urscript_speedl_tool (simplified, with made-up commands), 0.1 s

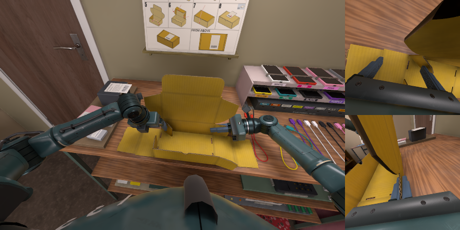R 178 472 385, -95 29 13, 14 0 99, 3. L -85 466 384, 21 92 34, 98 -17 -13, 100. Base. Head 8 45. Camera 517, 0 71 71, 100 0 0

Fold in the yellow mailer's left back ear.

right: speedl(in_tool([0.000, 0.000, 0.000, 0.00, 0.00, 0.00]), a=5)
right: rq_move(255)
left: speedl(in_tool([0.034, 0.045, 0.026, -0.02, 0.20, 0.02]), a=5)
left: rq_move(22)
set_base([0.000, 0.000, 0.00])
set_head([0.00, 0.00])
